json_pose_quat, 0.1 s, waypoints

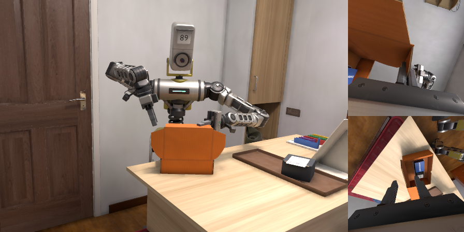R 560 -120 233, -1 34 -94, -100 -1 1, 45. L 530 79 212, 68 -73 -1, 2 0 100, 2. Base. Camera 1758 -73 507, -98 3 -20, 2 100 4
{"right": {"position": [0.560, -0.120, 0.233], "rotation": [0.119, -0.700, 0.693, 0.127], "gripper": 0.045}, "left": {"position": [0.530, 0.079, 0.212], "rotation": [0.657, 0.660, 0.265, 0.251], "gripper": 0.002}, "base": [0.000, 0.000, 0.000]}

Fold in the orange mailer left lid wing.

{"right": {"position": [0.560, -0.119, 0.232]}, "left": {"position": [0.532, 0.079, 0.216], "rotation": [0.623, 0.682, 0.341, 0.171], "gripper": 0.022}}
